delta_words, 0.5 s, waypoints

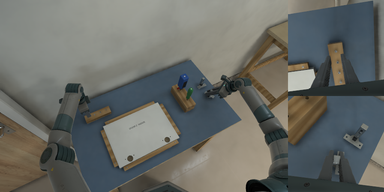R 455 1032 655, -41 86 31, 61 0 80, 14. L -342 999 481, 0 100 0, -45 0 89, 28. Base. Camera 1086, 1 85 52, 100 -1 0

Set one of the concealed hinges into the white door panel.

R left 78 up 73 near 136 tipnear 1 ccw 28 tipright 4 close 14 L right 0 B500500500
